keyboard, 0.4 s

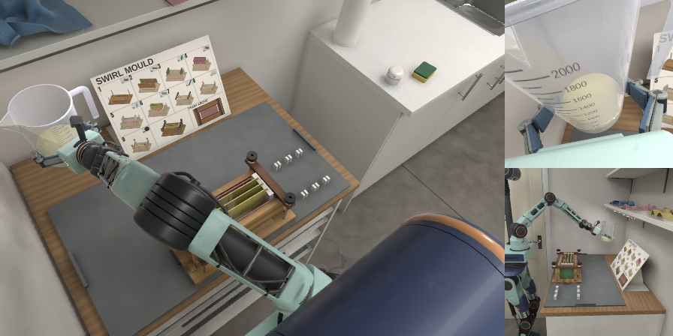R -458 805 633, -70 44 56, 63 0 78, 127. Base. Camera 1052, 6 82 57, 100 -8 0

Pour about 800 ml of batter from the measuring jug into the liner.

> d74 r11 w10 q8 x8
